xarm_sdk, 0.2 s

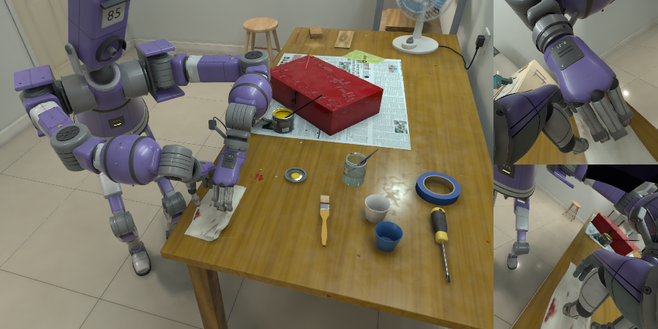R 547 131 58, 1 4 -100, -71 70 2, 55, tips 15 12 124, 21 81 125, 4 81 125, -13 82 122. L 595 177 58, -2 -5 -100, -71 70 -2, 54, tips 15 -12 124, 21 -81 125, 4 -81 125, -13 -81 121. Camera 1293 -64 767, -71 32 -63, 46 89 -6
right.set_servo_cartesian([547.2, 130.8, 58.1, 179.1, 2.0, -134.6])
right.set_gripper_position(484)
right.move_thumb(14.9, 11.8, 124.2)
right.move_index(20.8, 81.3, 125.3)
right.move_middle(4.2, 81.4, 125.0)
right.move_ring(-12.8, 82.0, 121.7)
left.set_servo_cartesian([595.0, 177.4, 57.5, -179.1, -2.9, -134.8])
left.set_gripper_position(480)
left.move_thumb(15.0, -12.2, 124.2)
left.move_index(20.6, -81.5, 125.5)
left.move_middle(4.2, -81.4, 125.1)
left.move_ring(-12.7, -81.5, 121.4)

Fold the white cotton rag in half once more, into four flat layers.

right.set_servo_cartesian([547.4, 130.4, 57.2, 179.2, 2.0, -134.7])
right.set_gripper_position(486)
right.move_thumb(14.9, 11.6, 124.1)
right.move_index(20.4, 82.3, 125.5)
right.move_middle(4.1, 80.9, 125.0)
right.move_ring(-12.4, 81.3, 121.5)
left.set_servo_cartesian([594.4, 177.1, 56.8, -178.9, -2.8, -134.7])
left.set_gripper_position(481)
left.move_thumb(15.0, -12.1, 124.1)
left.move_index(20.5, -80.7, 125.9)
left.move_ring(-13.1, -81.2, 122.2)
